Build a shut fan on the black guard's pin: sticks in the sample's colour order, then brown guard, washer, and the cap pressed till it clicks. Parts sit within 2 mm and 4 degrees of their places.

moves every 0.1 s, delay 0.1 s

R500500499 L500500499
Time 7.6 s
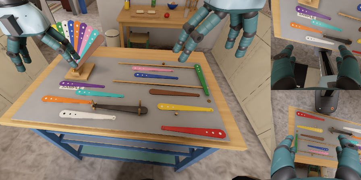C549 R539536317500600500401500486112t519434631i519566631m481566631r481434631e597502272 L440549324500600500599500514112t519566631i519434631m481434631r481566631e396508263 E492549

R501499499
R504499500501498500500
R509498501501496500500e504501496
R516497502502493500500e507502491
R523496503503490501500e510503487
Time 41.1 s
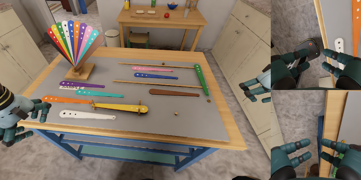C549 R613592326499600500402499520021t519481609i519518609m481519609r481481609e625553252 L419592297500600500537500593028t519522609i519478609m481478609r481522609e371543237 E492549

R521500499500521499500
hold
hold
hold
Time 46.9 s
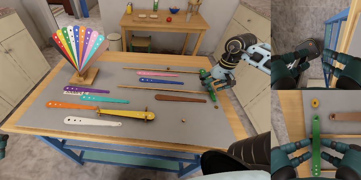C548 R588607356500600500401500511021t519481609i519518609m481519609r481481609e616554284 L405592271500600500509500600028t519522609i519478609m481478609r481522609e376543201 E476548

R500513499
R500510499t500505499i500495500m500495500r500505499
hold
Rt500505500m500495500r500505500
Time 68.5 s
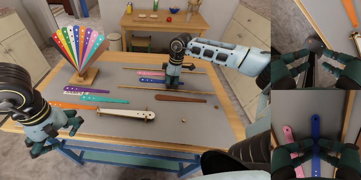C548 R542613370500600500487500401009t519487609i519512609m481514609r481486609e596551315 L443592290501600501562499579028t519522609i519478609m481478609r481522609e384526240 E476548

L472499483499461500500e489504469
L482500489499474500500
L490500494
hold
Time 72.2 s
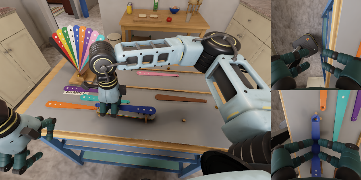C548 R478598322500600500510500599009t519487609i519512609m481514609r481486609e553546332 L431592284500600500513500599028t519522609i519478609m481478609r481522609e380528228 E476548

hold
hold
hold
R502500500
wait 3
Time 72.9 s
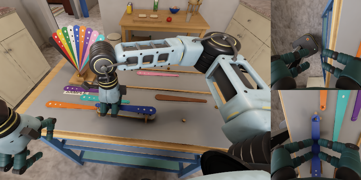C548 R478598322500600500510500599009t519487609i519512609m481514609r481486609e554546332 L431592284500600500513500599028t519522609i519478609m481478609r481522609e380528228 E476548

R501500500
R501501500
R501503500t500504498i500493495m500493495
R501505500
R501508499
R501511499
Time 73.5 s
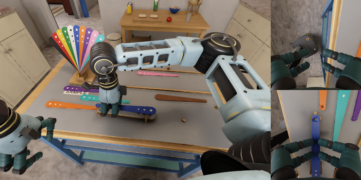C548 R478599322500600500510500599009t519487609i519512609m481514609r481486609e554546332 L431592284500600500513500599028t519522609i519478609m481478609r481522609e380528228 E476548

R501514499
R501515499
R501513499
R501510500t500503499i500495497m500495497r500505497
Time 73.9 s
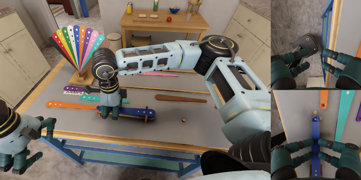C548 R478604322500600500510500599009t519487609i519512609m481514609r481486609e554549332 L431592284500600500513500599028t519522609i519478609m481478609r481522609e380528228 E476548

R501506500t500501500i500498499m500498499r500502499
Rt500499500i500501500m500501500r500499500
R501501499t500496500i500504500m500504500r500497500
Rt500494500i500506500m500506500r500494500
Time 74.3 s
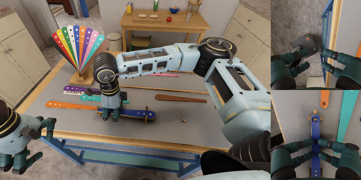C548 R478606322500600500510500599009t519487609i519513609m481514609r481486609e554549332 L431592284500600500513500599028t519522609i519478609m481478609r481522609e380528228 E476548

Ri500505500m500504500r500495500
Rr500498500
Ri500502500
hold
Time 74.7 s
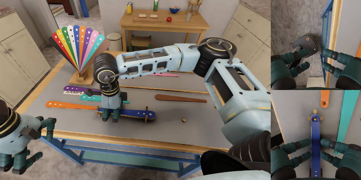C548 R478607322500600500510500599021t519481609i519519609m481518609r481481609e554550332 L431592284500600500513500599028t519522609i519478609m481478609r481522609e380528228 E476548

hold
R498492500500504500500 L493498496
R496483500500511500500e495490500 L483497491
R489472502500525500500e487483499 L467497484
R483465503500539500500 L456499478
R478471504500550500500 L457501479
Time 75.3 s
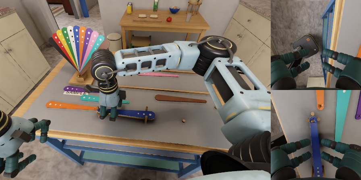C548 R476601322500600500528500596021t519481609i519519609m481519609r481481609e551546332 L424592280501600500513500599028t519522609i519478609m481478609r481522609e377533217 E476548

R476481504500555500500 L466502484
R476492505500557500500 L481502491
R477497506501558500500 L492501496
R477499506501559500500
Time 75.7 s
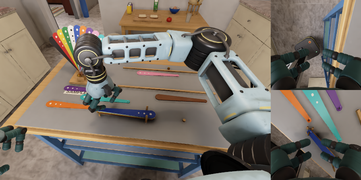C548 R469594324501600500574500567021t519481609i519519609m481519609r481481609e545542332 L414592276501600500513500599028t519522609i519478609m481478609r481522609e376539209 E476548

R477500505501559500500
R476500505501558501500
R476500505501558501500
R476499505501558501500
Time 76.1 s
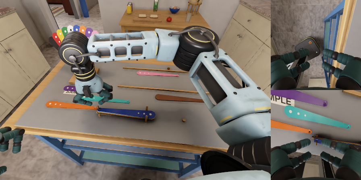C548 R459594326501600500600499496021t519481609i519519609m481519609r481481609e534541329 L413592275500600500513500599028t519522609i519478609m481478609r481522609e376539209 E476548

R476499505501559501500
R476499505501559501500
R476500505501559501500
R476500506501558500500
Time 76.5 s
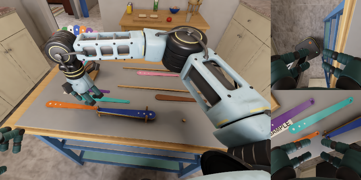C548 R451594328501600500574500433021t519481609i519519609m481519609r481481609e526541326 L413592275500600500513500599028t519522609i519478609m481478609r481522609e376539209 E476548

R477501506500558500500
R478508505500555501500
R480516504501550501500
R486526503501536501500
